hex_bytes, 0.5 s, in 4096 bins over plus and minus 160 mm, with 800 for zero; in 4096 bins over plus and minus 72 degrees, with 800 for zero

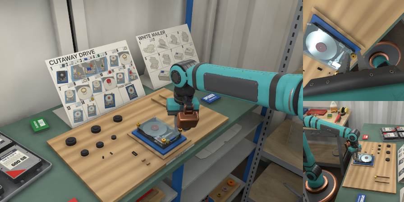R 116 570 773, 0 100 1, 100 0 9, 21. Base. Camera 647, 1 51 86, 100 -1 0

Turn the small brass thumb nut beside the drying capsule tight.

7FD7FF8007FC7FE7F4E86800800800
